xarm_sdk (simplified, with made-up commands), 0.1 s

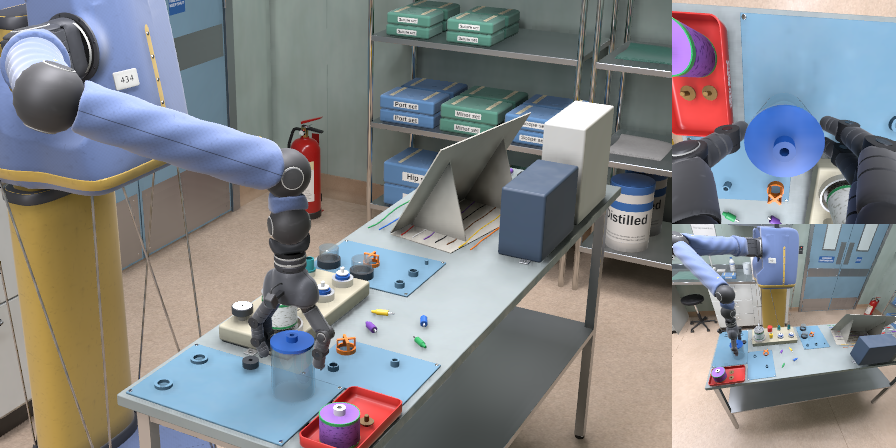R 795 -368 51, 1 1 -100, -100 1 -1, 92, tips 0 -58 177, 15 57 178, -15 57 178. Base. Camera 1766 -1875 1052, -46 80 -38, 87 50 0
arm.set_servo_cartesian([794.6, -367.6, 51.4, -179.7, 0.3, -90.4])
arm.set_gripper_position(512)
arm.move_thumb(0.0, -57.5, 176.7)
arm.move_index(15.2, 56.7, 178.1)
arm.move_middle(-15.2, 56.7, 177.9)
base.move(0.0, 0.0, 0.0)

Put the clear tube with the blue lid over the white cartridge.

arm.set_servo_cartesian([794.7, -367.7, 51.4, -179.7, 0.3, -90.4])
arm.set_gripper_position(475)
arm.move_thumb(0.0, -54.9, 176.7)
arm.move_index(15.2, 51.7, 178.1)
arm.move_middle(-15.2, 51.7, 177.9)
